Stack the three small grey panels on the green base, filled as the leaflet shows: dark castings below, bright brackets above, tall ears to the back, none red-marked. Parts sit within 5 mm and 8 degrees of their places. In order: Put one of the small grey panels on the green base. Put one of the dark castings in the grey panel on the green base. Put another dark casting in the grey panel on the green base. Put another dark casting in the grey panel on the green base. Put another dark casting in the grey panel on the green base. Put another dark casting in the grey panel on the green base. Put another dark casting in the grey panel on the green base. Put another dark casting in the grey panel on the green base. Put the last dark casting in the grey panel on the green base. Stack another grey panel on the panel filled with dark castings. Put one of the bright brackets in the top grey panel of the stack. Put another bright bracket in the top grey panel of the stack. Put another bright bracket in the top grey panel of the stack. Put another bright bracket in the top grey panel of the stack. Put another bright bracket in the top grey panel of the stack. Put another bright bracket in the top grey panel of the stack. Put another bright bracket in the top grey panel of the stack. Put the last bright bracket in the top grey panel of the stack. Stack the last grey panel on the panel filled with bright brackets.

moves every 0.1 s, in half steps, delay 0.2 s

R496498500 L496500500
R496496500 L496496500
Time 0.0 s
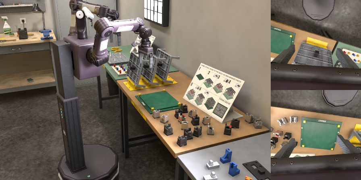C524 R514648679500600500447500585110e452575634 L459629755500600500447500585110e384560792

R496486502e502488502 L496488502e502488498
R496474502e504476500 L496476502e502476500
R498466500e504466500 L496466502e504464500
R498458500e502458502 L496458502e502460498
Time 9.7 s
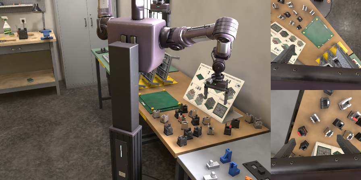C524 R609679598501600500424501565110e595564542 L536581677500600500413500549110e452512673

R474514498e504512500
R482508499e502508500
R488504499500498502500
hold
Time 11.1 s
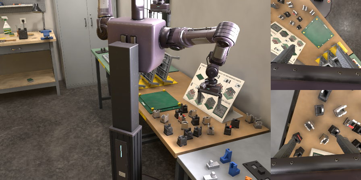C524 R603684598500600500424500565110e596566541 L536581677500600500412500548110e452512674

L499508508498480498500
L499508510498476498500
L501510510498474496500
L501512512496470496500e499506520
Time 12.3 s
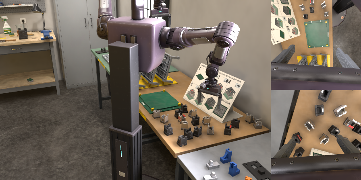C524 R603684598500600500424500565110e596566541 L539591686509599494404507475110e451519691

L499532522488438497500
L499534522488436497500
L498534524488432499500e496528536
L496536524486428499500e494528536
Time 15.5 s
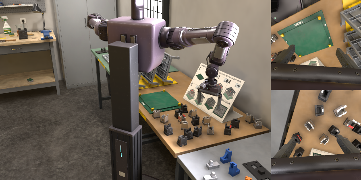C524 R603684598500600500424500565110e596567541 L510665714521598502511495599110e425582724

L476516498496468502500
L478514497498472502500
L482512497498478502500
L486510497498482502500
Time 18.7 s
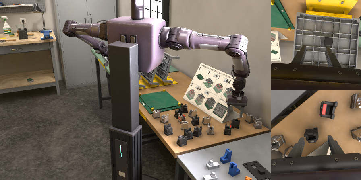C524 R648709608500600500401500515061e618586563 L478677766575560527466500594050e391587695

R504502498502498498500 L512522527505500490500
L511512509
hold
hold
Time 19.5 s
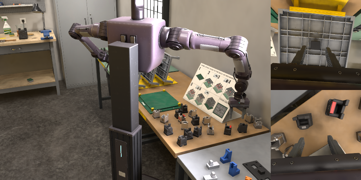C524 R651711608500600500401500511061e619588566 L479683776582549530465500594050e398594705

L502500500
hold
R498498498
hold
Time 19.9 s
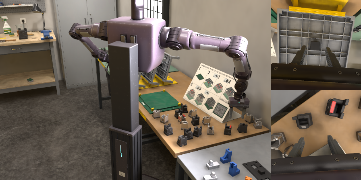C524 R651711608500600500401500511061e619588566 L479683777582549530465500594050e399594705

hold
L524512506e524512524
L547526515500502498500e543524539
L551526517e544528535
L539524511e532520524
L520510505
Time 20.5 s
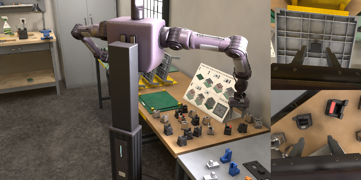C524 R650711608500600500401500511061e619588566 L484686778582549530466500594050e403596709

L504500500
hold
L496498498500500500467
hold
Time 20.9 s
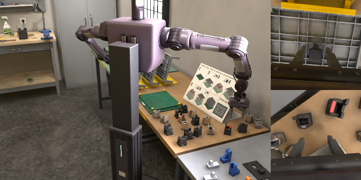C524 R651711608500600500401500511061e619588565 L490689780582549529466500594050e407599712

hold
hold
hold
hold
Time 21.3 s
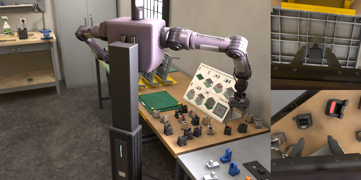C524 R651711608500600500401500511061e619588566 L490690780582549529466500594050e407599712

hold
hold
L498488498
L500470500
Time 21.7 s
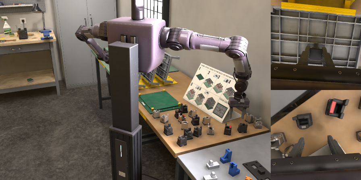C524 R651711608500600500401500511061e619588565 L490690780582549529466500594030e407599712

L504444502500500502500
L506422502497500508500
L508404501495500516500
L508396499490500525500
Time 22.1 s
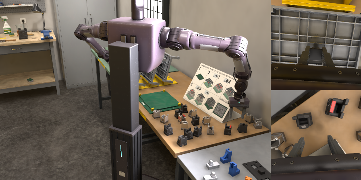C524 R651711609500600500401500511061e619588565 L490683781580552529466500594030e403593710

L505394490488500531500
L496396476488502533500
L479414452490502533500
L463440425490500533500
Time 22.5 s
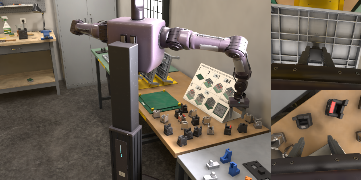C524 R651711608500600500401500511061e619588565 L491662779567570524466501594030e399585706

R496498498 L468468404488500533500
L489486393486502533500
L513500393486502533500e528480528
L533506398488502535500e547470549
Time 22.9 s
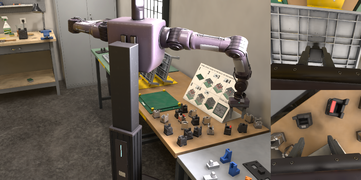C524 R651711608500600500401500511061e619588565 L485651765549585518466500594030e396584703

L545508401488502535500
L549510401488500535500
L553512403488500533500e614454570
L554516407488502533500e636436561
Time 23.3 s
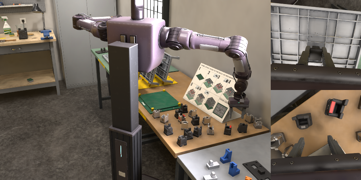C524 R650711608500600500401500511061e619588566 L491653743524597508466500594030e406578712

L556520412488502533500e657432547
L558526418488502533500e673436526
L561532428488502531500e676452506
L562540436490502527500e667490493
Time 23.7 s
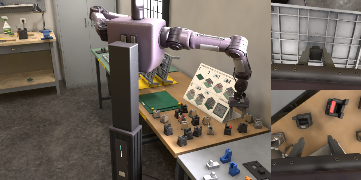C524 R651711608500600500401500511061e619588566 L503657723497600499465500594030e435566725

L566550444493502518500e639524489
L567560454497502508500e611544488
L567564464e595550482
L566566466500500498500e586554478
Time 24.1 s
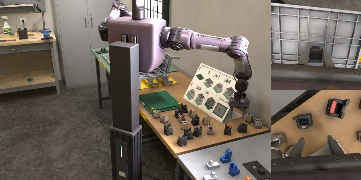C524 R651712608500600500401500511061e619588566 L518667709476597491466500594030e470563725

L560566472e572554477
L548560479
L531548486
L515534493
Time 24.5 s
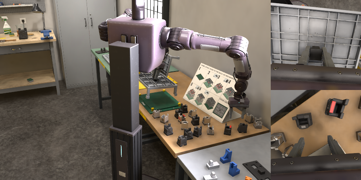C524 R651711608500600500401500511061e619588565 L534685701475596491466500594030e491578720

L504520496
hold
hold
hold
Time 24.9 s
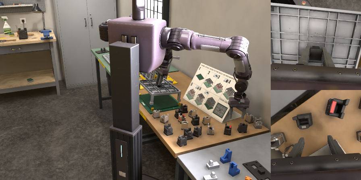C524 R651711608500600500401500511061e619588565 L538692700475596491466500594030e494582718

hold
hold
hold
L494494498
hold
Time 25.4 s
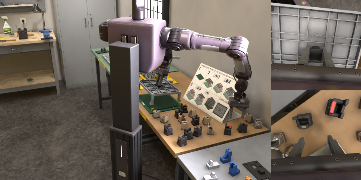C524 R651711608500600500401500511061e619588565 L538692700475597491466500594030e495582718

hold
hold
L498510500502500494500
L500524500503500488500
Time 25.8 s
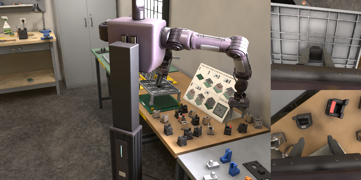C524 R651711608500600500401500511061e619588565 L537692700475597491466500594030e494582718

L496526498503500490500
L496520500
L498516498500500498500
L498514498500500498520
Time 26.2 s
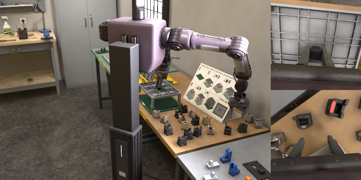C524 R651711608500600500401500511061e619588565 L538697700482598493466500594030e492584720

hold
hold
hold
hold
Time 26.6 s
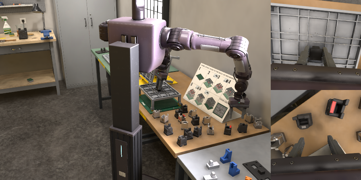C524 R651711608500600501401500511061e619588565 L538700700482598493466500594041e492587720

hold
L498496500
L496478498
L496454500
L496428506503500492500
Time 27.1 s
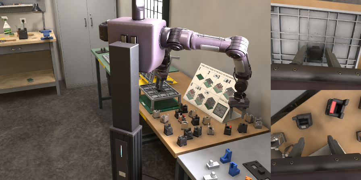C524 R651711608500600500401500511061e619588565 L538699700482598493466500594050e492585720

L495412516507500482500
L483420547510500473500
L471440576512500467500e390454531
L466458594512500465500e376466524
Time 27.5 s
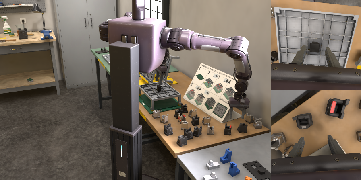C524 R651712608500600501401500511061e619588565 L538686702489599496466500594050e485577723

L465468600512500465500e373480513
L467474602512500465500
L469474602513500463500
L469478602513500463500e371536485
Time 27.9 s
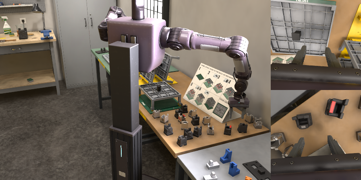C524 R651711608500600500401500511061e619588566 L531674724518598506466500594050e450570729

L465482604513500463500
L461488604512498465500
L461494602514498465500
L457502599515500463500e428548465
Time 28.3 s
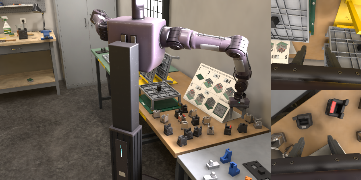C524 R651711608500600500401500511061e619587566 L525670744541590514467501594050e429575725

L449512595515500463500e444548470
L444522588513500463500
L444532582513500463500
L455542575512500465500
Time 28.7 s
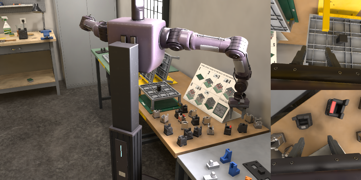C524 R651712608500600500401500511061e619588565 L516671766563574523466500594050e413584718

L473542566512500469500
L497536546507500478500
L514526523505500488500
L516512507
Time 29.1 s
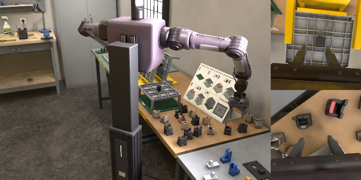C524 R650711608500600500401500511061e619588566 L506681785581552529466500594050e414596718

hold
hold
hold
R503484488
